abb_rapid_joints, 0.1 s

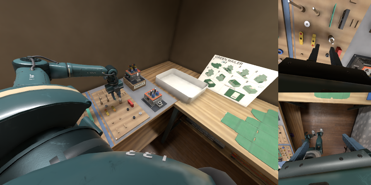R joints -13 132 40 98 -46 102 -148, 367 -310 493, 0 0 -100, 0 -100 0, 110. L joints 86 85 -106 99 -94 70 90, 376 480 99, 0 0 -100, 97 -26 0, 34. Torso joints 474. Base. Head 38 42. Camera 95 52 578, 58 46 -67, 62 -79 0
T_ROB_R: MoveAbsJ [-13.1,131.5,40.0,97.5,-46.0,102.0,-147.8], vmax, fine, tool0;
T_ROB_R: g_MoveTo 110.0;
T_ROB_L: MoveAbsJ [85.7,84.5,-105.9,99.2,-93.7,70.0,90.3], vmax, fine, tool0;
T_ROB_L: g_MoveTo 33.9;
Set_torso [473.8];
Set_base [0.0,0.0,0.0];
Set_head [38.0,42.1];

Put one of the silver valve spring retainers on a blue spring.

T_ROB_R: MoveAbsJ [-13.1,131.6,40.0,97.5,-46.0,102.0,-147.8], vmax, fine, tool0;
T_ROB_L: MoveAbsJ [82.5,89.3,-107.4,98.1,-94.1,65.6,84.7], vmax, fine, tool0;
Set_head [37.9,42.0];
